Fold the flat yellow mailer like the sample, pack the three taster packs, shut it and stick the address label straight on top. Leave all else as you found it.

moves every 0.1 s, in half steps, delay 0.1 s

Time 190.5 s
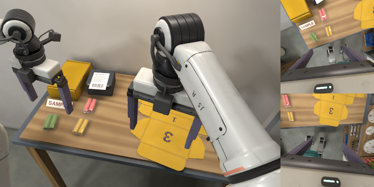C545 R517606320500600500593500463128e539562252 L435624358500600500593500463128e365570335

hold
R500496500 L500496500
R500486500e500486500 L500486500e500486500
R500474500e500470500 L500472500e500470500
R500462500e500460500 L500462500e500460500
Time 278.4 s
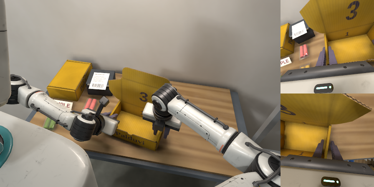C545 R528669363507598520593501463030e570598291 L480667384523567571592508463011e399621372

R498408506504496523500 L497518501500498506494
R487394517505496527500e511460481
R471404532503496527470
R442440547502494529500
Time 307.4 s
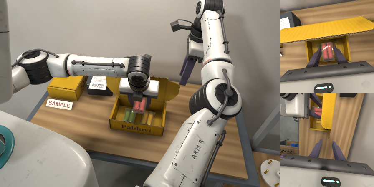C545 R546625394490599501518501598044e544578322 L507653387505594534599500485053e429594368

L497544503
L495582502
L495574502
L497542501500502500513
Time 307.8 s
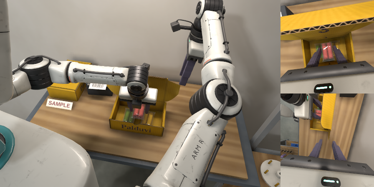C545 R546625395490599501518501598044e544578322 L506664387505594534599500485053e428599368

L498518499
L500506500500500500500
hold
hold
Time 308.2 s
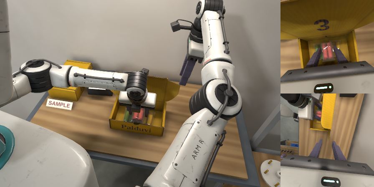C545 R546625394490599501518501598044e544578322 L506668387505594534599500484065e428602368

hold
R501504496 L498492499500504500500
R520520475 L492450493497524503500e481468516
R538536455500498500500 L481410482493548508478e464448527
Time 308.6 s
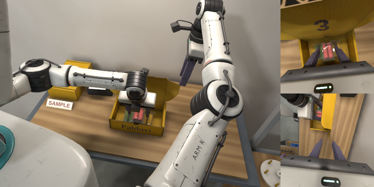C545 R547626394490599501518501598044e544578322 L506666387506594533598501480066e427602368

R545544442 L459406461492558510500e442452534
R540542444499498502500 L435424446492558510500e427466535
R523526466 L420432447490558509500e422474531
L414436462490558509500e422472526
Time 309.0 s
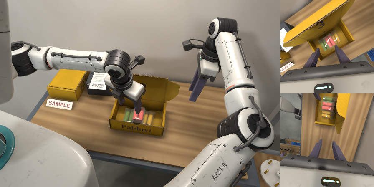C545 R556634382489599501517501599044e558586310 L495646378513596524581504441056e415592375

R500500500 L420440509491558512500
L433442558491558512500
L450448588489558511500
L460458602489558511500
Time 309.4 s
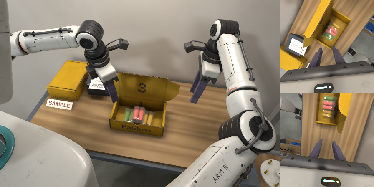C545 R556634382489599501516501599044e559587309 L479633383514598511547503412044e398586379

L466460609492560510500
L469462601493556508500
L480478561496534505500
L493494519
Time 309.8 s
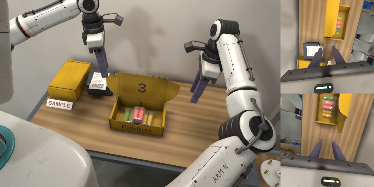C545 R556635382489599501516501599044e559587309 L472625405511599498507498400044e398581379

hold
hold
hold
R481482529
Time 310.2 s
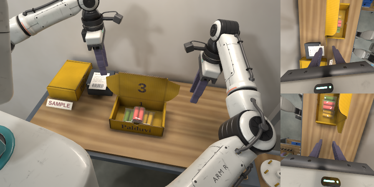C545 R556635382489599501516501599044e559587309 L471624406510599499505498400044e399581379

R462462556
R452454565
R458458561
R473474537
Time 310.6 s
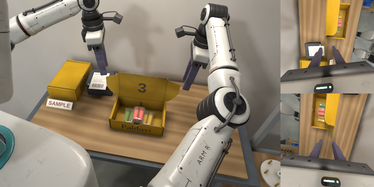C545 R548627393489599500516502599044e548581319 L471625406510599499505499400044e399581379

R491490514
hold
hold
hold
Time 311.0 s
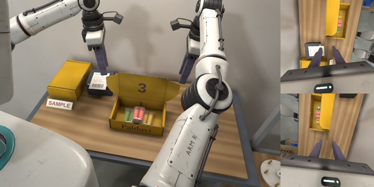C545 R546624396489599501516501599044e539577325 L471624406510599499505499400044e399581379

R501522498500498500500 L505520498
R503542497500496500500 L512538496
R503548499500494500500 L512548496500498500500
R498546499500494500500e515522495 L508548496
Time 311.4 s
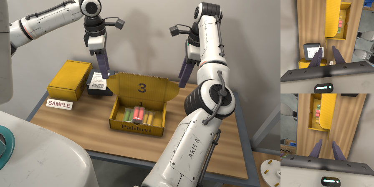C545 R546630396489599500514501599044e542580324 L473630405510599499505499400044e399583379

R496544499500494500500e512520496 L505546498
R496542499500494500460e510520497 L504542500500498500460
R497526501500496500460 L502526501500498500460
R500508500500500500460 L500508500500500500460
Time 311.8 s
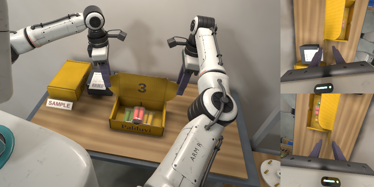C545 R546640396489599500510501600044e544585322 L474640405510600499507498400044e399588379

hold
R500500500500500500477 L500500500500500500479
R500500500
hold
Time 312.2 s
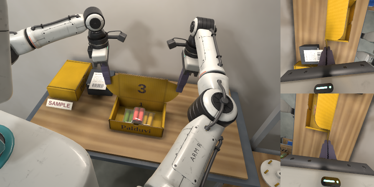C545 R546640396490599500510501600002e544585322 L474640405510600499507499400003e399589379

hold
hold
hold
R498500499500504500500 L501500498500496500500
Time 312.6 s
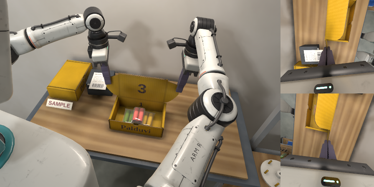C545 R546640396490599500510501599002e544585322 L474640405510600499506499400002e399589379

R497500490500522500500 L503500493500480500500
R496500482500546500500 L504500484500462500500
R490500475500568500500 L508500478502444501500e497496501
R483500470500584500500 L512500473500432500500e502494501
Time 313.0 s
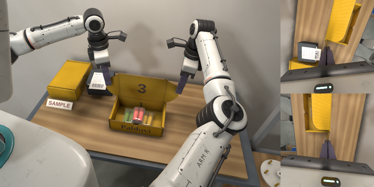C545 R545640393490599503534501594002e549587319 L475640402510600502527499404002e398589379

R475500469498592499500 L517500472500426500500
R470500472500594500500 L519500471500422500500
R465504474506594500500e531512462 L521502472507424498500
R464506476515592501500e530518460 L524506470515426495500
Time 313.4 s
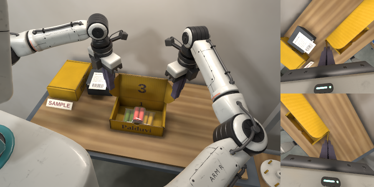C545 R540640387495599510587499550002e558592310 L478640397507599509575500434002e400588379

R463508478518586503500e523522466 L524508470518430492500
R466510483519578505500e516520474 L522510474517438489500
R471514487523564507500e517522470 L518516479519448488500
R478514490528548504500 L513514481524460488500
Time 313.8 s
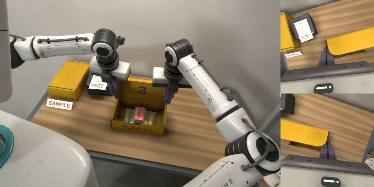C545 R532642382504597526599499489002e564596302 L483642391505597526598501479002e405589378

R487522482536526501500 L503522480534478489500
R496530477544508495500 L498530478544494491500
R498536476548502490500 L496536477550498491500
R497538480548502490500 L495538479548498490500
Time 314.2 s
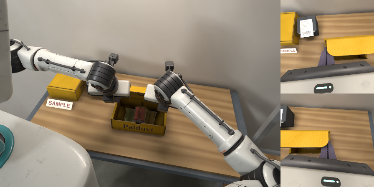C545 R530647378510584554596505474002e570603289 L484647386508584554600496492002e408591377

R497536484544500491500 L495538485544500491500e535518487
R498530489537500492514 L496532488537500492500
R498516495520500497500 L498520493520500497500
hold
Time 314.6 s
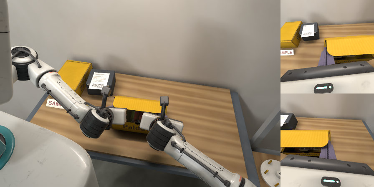C545 R529655374514562577597508476002e573612271 L483654383512561578599493490002e416596375

hold
R501496496
R496476471 L500502500498500499500
R496458447
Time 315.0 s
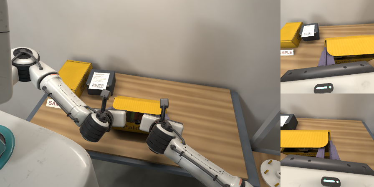C545 R529654373514562578597508476017e573612270 L483654383512561579599493490002e417596374

R514466456499498497500
R539486476495492496500
R544486491485474490500
R536472494477458483534
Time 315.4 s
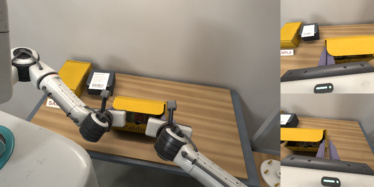C545 R533648365512564576598505481016e576606260 L483654383513561578599493490002e417596374

R521458501474450479500
R507452505472448479500e506460519
R498450506471446481500e504468542
R493452506471446481500
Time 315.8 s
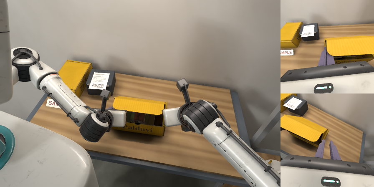C545 R538638366496577564598489519033e578595257 L483654383513561578599493490002e417596374

R481458510472446479500
R469466514472446479500
R458480516472448479500
R453492517474448479500
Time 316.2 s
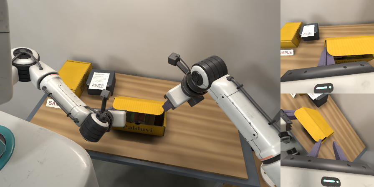C545 R533629368487590542579484560050e576590274 L483654383513561578599493490002e417596374

R453502517474448479500
R453508517474448479500
R458518514474448479500
R467528509474450479500
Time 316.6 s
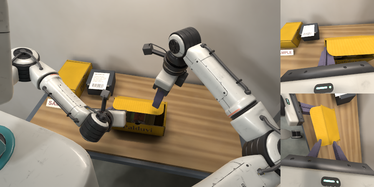C545 R522630372490598517546490588050e568586297 L483654383512561578599493490002e417596374

R479526505479458482500
R489518502485470488500
R496510500492484493500
hold
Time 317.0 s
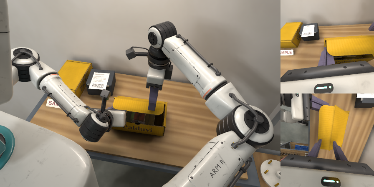C545 R518634373499600500518500598050e558585310 L483654383513561578599493490002e417596374

hold
hold
R503512503500496500500
R507522505500494500500 L499502502498500499514
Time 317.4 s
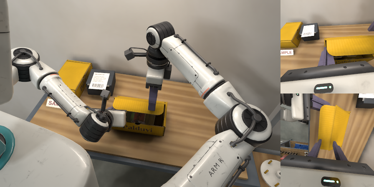C545 R518635373500600500517500599050e557585311 L483654383513561578599493490002e417596374

R506518502500496500500
hold
hold
L500496496
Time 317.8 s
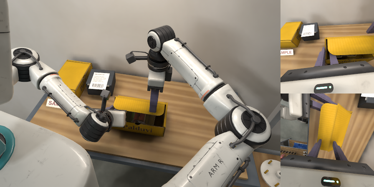C545 R519638373500600500514500599050e557586311 L483655383512561578599493490016e416596374

L494476470e517466496
L485456448e531430492
L458464463e508422496
L435482497497500501500e466424511
